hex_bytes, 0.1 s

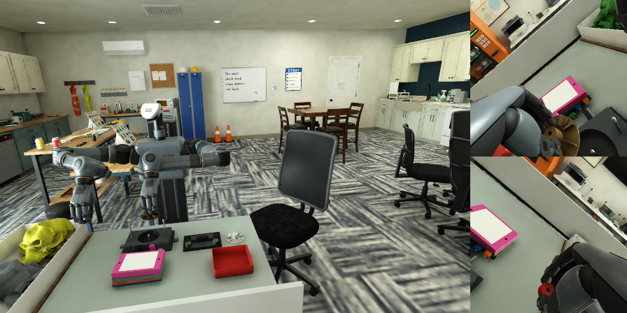R -619 505 897, -1 100 0, 15 0 -99, 16, tips 17 31 123, 25 63 124, 6 64 124, -14 59 121. L -393 514 966, 1 100 -1, -15 1 99, 17, tips 17 -30 123, 25 -63 125, 6 -64 124, -14 -59 121. Base. Camera 1491, -1 28 96, 100 4 0

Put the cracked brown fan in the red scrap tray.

800800800800800800FD38008008008008008008008008008008008006E67457F68018007C2FB3800800800800800800800800800800800800800800800
